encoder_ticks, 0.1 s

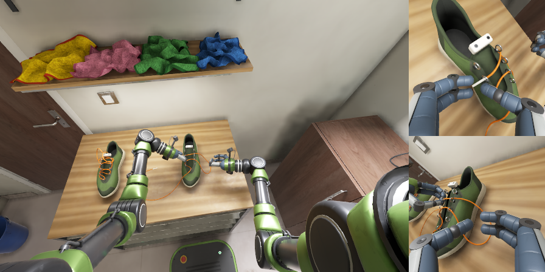R joints 14 -2 82 84 -90 31, 544 -122 978, 64 58 -50, 41 -81 -42, 11, tips 0 -15 129, 12 14 130, -12 13 131. L joints -3 22 65 58 -106 45, 583 36 971, 16 -50 -85, -72 -64 25, 10, tips 0 14 129, 12 -13 131, -12 -13 131. Torso joints 788. Base. Camera 107 -11 1785, 59 -9 -80, -15 -99 0
2210,2028,2985,2999,1028,2398,11,0,-15,129,12,14,130,-12,13,131,2014,2302,2789,2708,838,2561,10,0,14,129,12,-13,131,-12,-13,131,788,0,0,2048

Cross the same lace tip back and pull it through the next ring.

2210,2028,2985,2999,1028,2399,11,0,-14,129,12,14,130,-12,13,130,2014,2302,2789,2708,838,2561,1,0,9,129,12,-8,131,-12,-8,131,788,0,0,2048
